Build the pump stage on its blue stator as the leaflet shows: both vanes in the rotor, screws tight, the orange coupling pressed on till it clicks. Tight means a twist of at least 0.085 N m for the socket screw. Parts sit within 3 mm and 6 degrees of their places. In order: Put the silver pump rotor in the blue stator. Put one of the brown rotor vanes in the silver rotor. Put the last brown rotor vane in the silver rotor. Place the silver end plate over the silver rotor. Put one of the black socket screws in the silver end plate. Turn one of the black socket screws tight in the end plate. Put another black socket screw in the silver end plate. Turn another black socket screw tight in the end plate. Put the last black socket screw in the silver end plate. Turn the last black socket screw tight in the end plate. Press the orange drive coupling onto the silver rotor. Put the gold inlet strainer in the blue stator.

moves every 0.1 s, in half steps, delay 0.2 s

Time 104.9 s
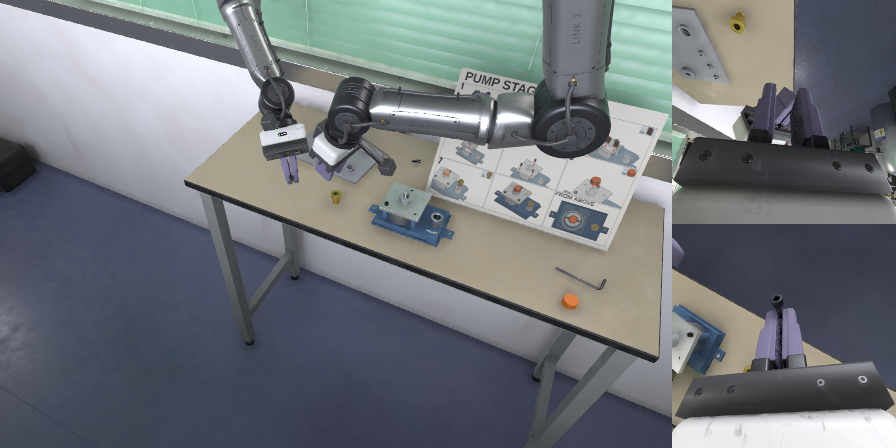C546 R478666436520559421402509481003e439583525 L495652428476594524439505421019e585598396

R527482478477484523500 L477492492509454490500
R513490491489492511500 L487496496506476493500
hold
L500500500500500500500
hold
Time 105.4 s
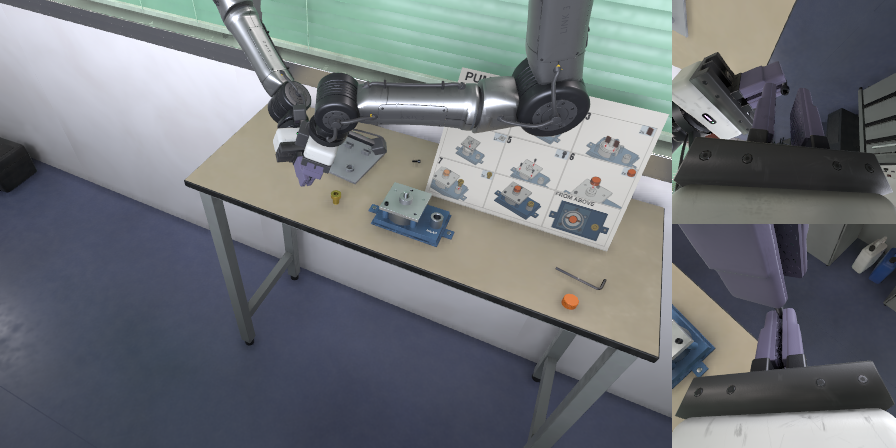C546 R486660429522545414407483467003e438586519 L489649426475594523477518404019e581598409

hold
L498506499
L496512501
L495516503502502499500
L495518505
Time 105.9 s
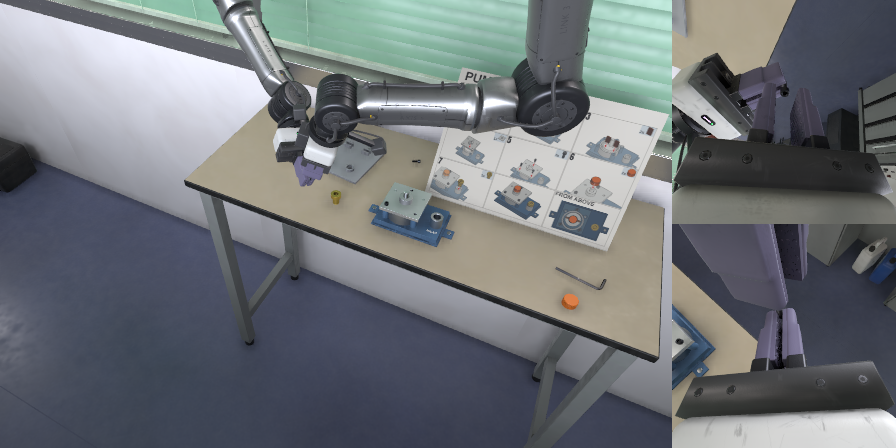C546 R486660429522545414407483467003e438586519 L489650426475594523477517404019e581598409

L497516503
L497510503
hold
hold
hold
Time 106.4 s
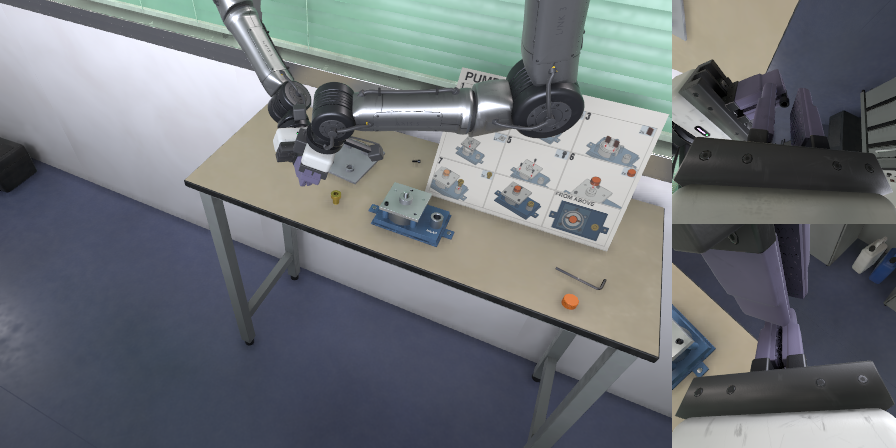C546 R486660429522545414407483467003e438586519 L488654427476594524476519405019e579599409

L500500500500500500481
hold
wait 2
L500500500
hold
hold
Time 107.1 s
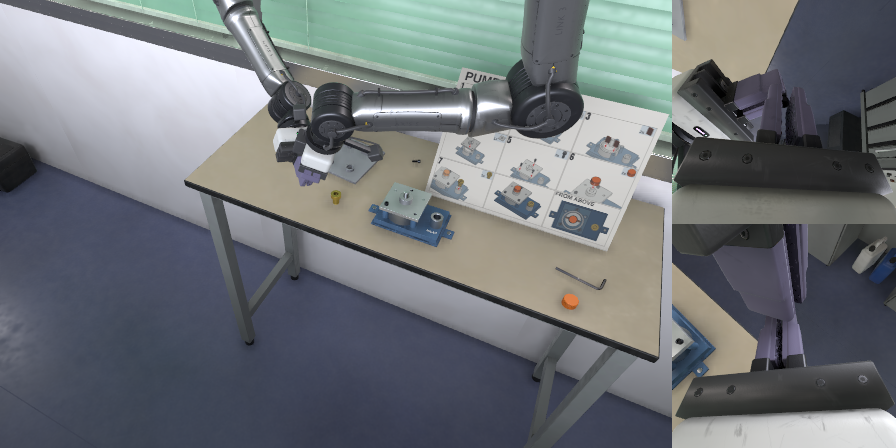C546 R486660429522545414407483467003e438586519 L487654427476594524476518405009e579599409

hold
R500500500500500500517
hold
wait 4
R499498504 L501496498
R494488523 L505484495
